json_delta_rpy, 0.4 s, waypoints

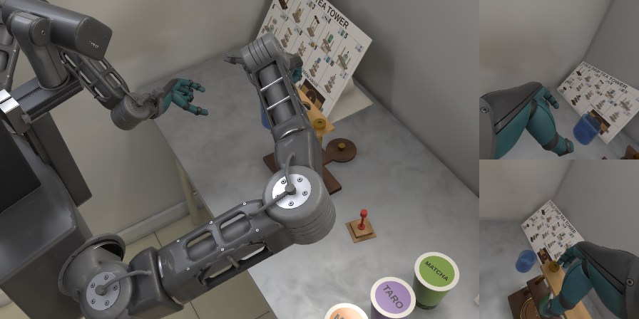R 626 -39 1107, 0 0 -100, 95 32 0, 81, tips 15 -1 124, 23 94 126, 6 95 125, -10 40 66. L 536 172 997, 66 -47 -58, -58 -81 0, 47, tips 15 -4 124, 16 -89 126, 6 -44 74, -10 -40 66. Base. Camera -23 -696 2010, 38 50 -78, 73 -68 -8

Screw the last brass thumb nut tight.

{"right": {"position": {"x": 21.2, "y": 14.3, "z": -0.3}, "rotation": {"roll": 0.0, "pitch": 0.2, "yaw": 10.8}, "grip": 0.47, "thumb": {"thumb_x": 0.0, "thumb_y": 19.9, "thumb_z": 0.0}, "index": {"index_x": 0.0, "index_y": -18.0, "index_z": -0.5}, "middle": {"middle_x": 0.0, "middle_y": -18.8, "middle_z": 0.0}, "ring": {"ring_x": 0.0, "ring_y": 0.0, "ring_z": -0.5}}, "left": {"position": {"x": 0.1, "y": 0.2, "z": 0.1}, "thumb": {"thumb_x": 0.0, "thumb_y": -0.1, "thumb_z": 0.0}, "index": {"index_x": 0.0, "index_y": 0.2, "index_z": 0.0}, "middle": {"middle_x": 0.0, "middle_y": -0.1, "middle_z": -0.5}, "ring": {"ring_x": 0.0, "ring_y": -0.4, "ring_z": -0.3}}, "base": {"forward": 0.0, "left": 0.1, "turn_left": 0.0}}
